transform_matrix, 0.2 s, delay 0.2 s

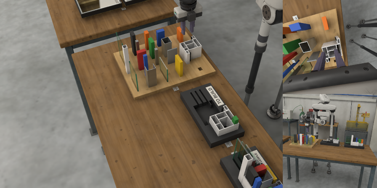R 532 -209 126, 1 0 -100, -99 13 -1, 29. Base. Camera 1192 811 1071, -25 -62 -74, -89 45 -8
matrix: -0.126 -0.992 0.006 0.532 -0.992 0.126 0.003 -0.209 -0.004 -0.005 -1.000 0.126; gripper: 0.029
base: 0.000 0.000 0.000

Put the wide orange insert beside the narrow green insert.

matrix: -0.126 -0.992 0.001 0.514 -0.992 0.126 -0.007 -0.293 0.007 -0.002 -1.000 0.101
